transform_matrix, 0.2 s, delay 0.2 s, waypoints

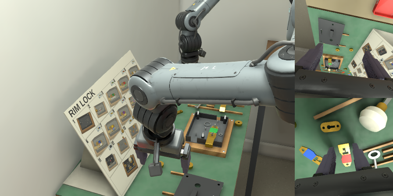R 409 -281 25, -1 0 -100, -98 19 1, 41. L 321 378 207, 1 -38 -93, 100 0 1, 94. Base. Camera 124 1078 826, 27 -81 -52, -95 -31 -2
right matrix: -0.189 -0.982 -0.006 0.409 -0.982 0.189 0.003 -0.281 -0.002 0.007 -1.000 0.025; gripper: 0.041
left matrix: 0.000 1.000 0.012 0.321 0.925 0.005 -0.379 0.378 -0.379 0.011 -0.925 0.207; gripper: 0.094
base: 0.000 0.000 0.000

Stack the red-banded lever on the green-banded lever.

right matrix: -0.186 -0.982 -0.004 0.408 -0.982 0.186 0.003 -0.281 -0.002 0.004 -1.000 0.013
